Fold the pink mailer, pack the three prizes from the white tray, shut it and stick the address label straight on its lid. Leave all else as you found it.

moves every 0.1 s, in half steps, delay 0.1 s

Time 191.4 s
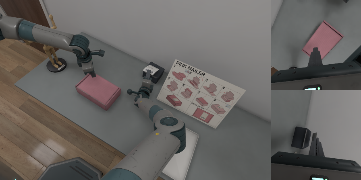C557 R537694411523517596505402517000e539624286 L453687395509599514524512404000e362605384

R372488447501498502500e495504503 L445508586502504499500
R370488447e488510507 L466504553
R371492446502498503500e483518510 L482500526
R370494447e475524512
R370494447e468530516
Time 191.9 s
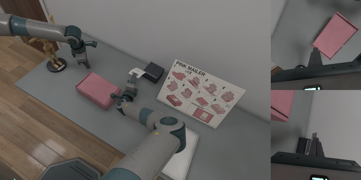C557 R515693403522517596506402516000e538625286 L445689409509599514522512403000e356604384

R370496447502500503500e461534517
R370498447e456538520
R370500447e450542521
R370502447e443546520
R370502447503500501500e438548521
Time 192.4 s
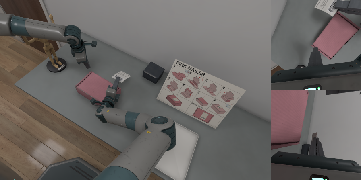C557 R489693393522517596508402516000e531631289 L445689409509598515522512403000e356604384

R371506446504500503500e433550519
R378506449e432548517
R387506453e434544514
R407504460501500502500e442536511
R428502469
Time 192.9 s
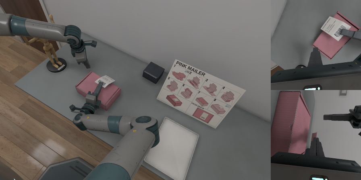C557 R462694382521516596509401515000e517642294 L444689409509598515522512403000e356604384

R453500478
R474498487 L501498497
hold
hold
hold
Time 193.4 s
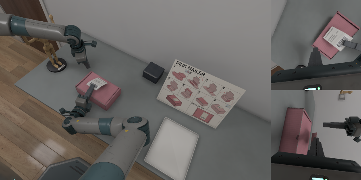C557 R455695379521516596509401515000e513644294 L444689409509598515522512403000e356604384

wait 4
L503498496
hold
hold
R500508496 L515504490
R497518495 L530512479
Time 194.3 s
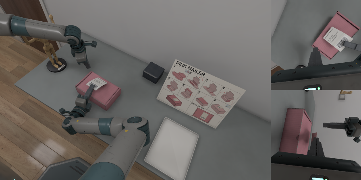C557 R455695379521516596509401515000e513644294 L445689409509598515522512403000e357604384

R497532495 L550524463
R498538497 L568532453
R501540497 L577540446
R500538496e486516496 L579544445
R500532496 L574554448e578536484
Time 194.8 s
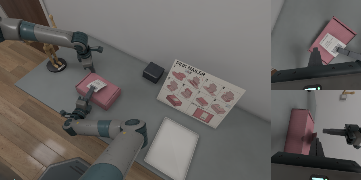C557 R454700379521516596509401514000e511648292 L454694403509599514522512403000e365608383

R501522497 L563560453
R501514497 L543562467
L525556479
L511544491
L503536496
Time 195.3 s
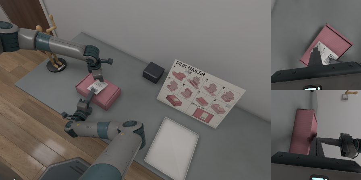C557 R454705379521516596509401514000e509650292 L465705396509599514522512403000e377615380

R499498498 L501522497
R499498498500500500514
R499496498
hold
R501496493
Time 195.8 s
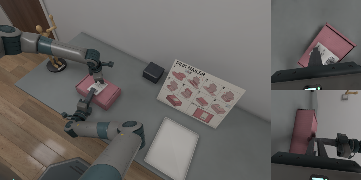C557 R454705378521516596509401515014e509650292 L466709395509598515522512403000e378618379

R499496487
R496494468
R491490450500500500506
R486480437e513506486
R492470431500500500508e520504482 L500504496
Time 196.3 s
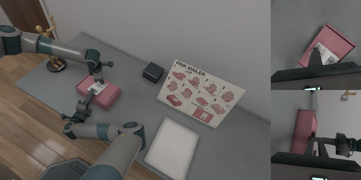C557 R453705375521516596509402515020e510650291 L466709395509598515522512403000e378618379

R526456428e556504457 L500490496
R569444427500500500508 L494478490
R602434425503500501500 L479474462
R613428423503500501504 L462478436500498500500
R598438434 L463502438e467504502
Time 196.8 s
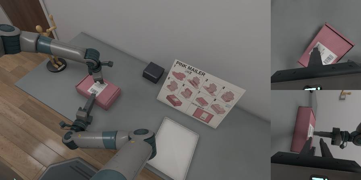C557 R462695360521517596509402515040e527648280 L464707393509598515522512403000e375617380

R577450448e582476429 L472524458e485514497
R549468468e551490447 L488528482
L494518494
L497494495
L492476490
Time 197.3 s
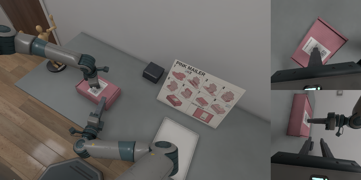C557 R475688352521517596510402515040e537645271 L460709386509598515523512403000e373618379

L476472465
L464478444
L466504443
L477526463
L488530482
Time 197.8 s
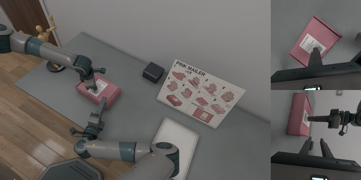C557 R475688352521516596510402515040e537645270 L456707380509598515523512403000e369618380

hold
hold
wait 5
R498498501
hold
hold
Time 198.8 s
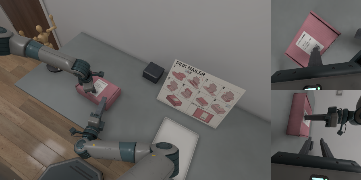C557 R475688352521516596510402515040e537645271 L455710378509598515523512403000e368620379

R499498498
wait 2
L495482498
L489458501500500500519e490472510
L479424512e477450517
R499498498 L470400521500500500534
L459394530
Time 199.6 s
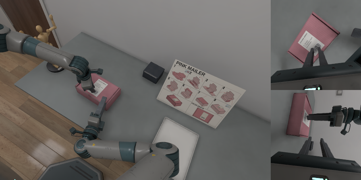C557 R475688352521516596510402515040e537645271 L453701380509598515523512403049e365614381

L453398535500500500536
L452404541
L453412540500500500517
L461426533
L470444524
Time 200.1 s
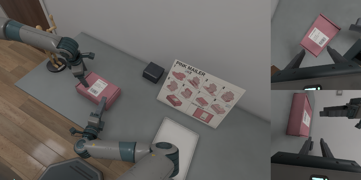C557 R475688352521516596510402515040e537645270 L445684387510598515523512403099e355605384

L480464513
L490480508
hold
hold
hold
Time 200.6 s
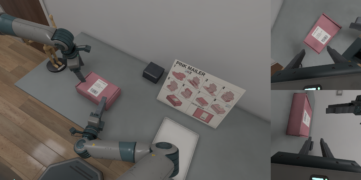C557 R475688352521516596510402515040e537645270 L441679389509598515523512403099e351600384

hold
hold
hold
hold
hold
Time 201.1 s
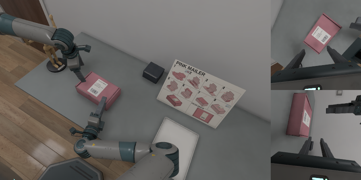C557 R475688352521516596510402515040e537645271 L441679390509598515523512403099e351600384

hold
hold
hold
hold
hold
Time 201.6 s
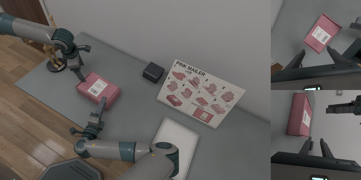C557 R475688352521516596510402515040e537645271 L441679390509598515523512403099e351600384

done
